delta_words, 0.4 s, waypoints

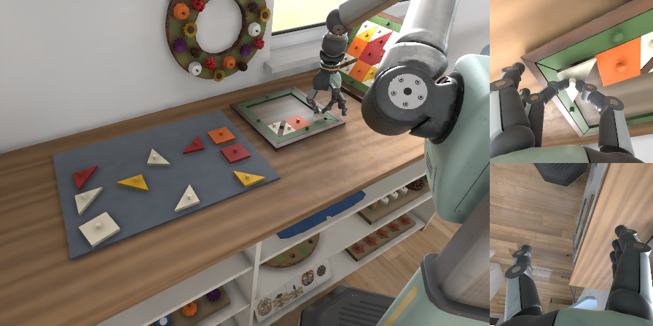R 742 399 777, 0 100 -1, -75 1 67, 126, tips 0 -75 145, 23 74 147, 0 74 147, -23 74 147. L 284 594 954, 1 100 1, -100 1 -7, 7, tips 0 15 144, 23 -77 145, 0 -10 146, -23 -78 145. Base. Camera 646, 2 67 74, 100 -3 0

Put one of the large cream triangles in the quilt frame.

R right 0 tipaway 0r500500500 L down 16 close 7t500494498i500500500m500508497r500500500 B500500500
